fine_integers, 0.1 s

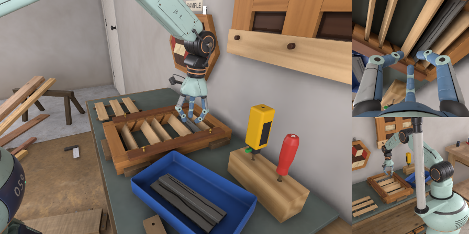R 593 71 870, -8 0 -100, 100 0 -8, 32, tips 0 -24 147, 21 12 146, -21 12 146. Base. Camera 268 -468 1207, 39 79 -47, 90 -44 0
59307,7105,87037,-21787,-21791,948,3232,0,-2425,14694,2094,1197,14646,-2065,1246,14645,0,0,0

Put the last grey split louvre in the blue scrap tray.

62365,10054,85838,-21856,-21612,995,3229,0,-2481,14615,2124,1231,14625,-2051,1246,14649,0,0,0
